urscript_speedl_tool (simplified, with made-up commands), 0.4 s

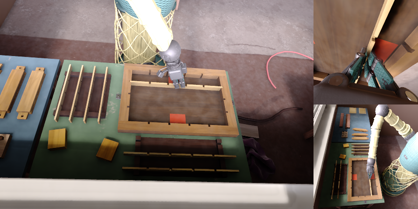R 197 804 598, 36 93 0, 0 0 100, 6. Camera 836, 9 86 51, 99 -10 0

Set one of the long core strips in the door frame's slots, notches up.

speedl(in_tool([-0.001, 0.000, -0.001, 0.00, 0.01, 0.00]), a=5)
rq_move(255)
